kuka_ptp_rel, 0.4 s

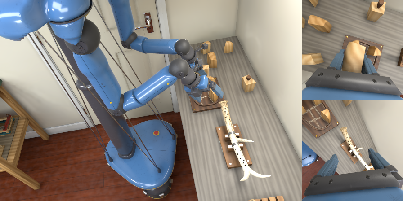R joints -11 -3 130 0 -96 109, 481 -136 283, 50 10 -86, 86 -15 49, 94. L joints -21 -10 113 -18 -83 -140, 441 151 147, 40 18 -90, 34 -94 -3, 51. Torso joints 815. Base. Camera 480 -820 1130, -23 60 -77, 97 15 -17

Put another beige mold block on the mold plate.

R: PTP_REL {A1 0.22, A2 -0.03, A3 -0.02, A4 0.16, A5 0.04, A6 -0.14}
L: PTP_REL {A1 -0.08, A2 -0.10, A3 -4.18, A4 -0.28, A5 4.02, A6 1.41}
L: GRIP(44.6)
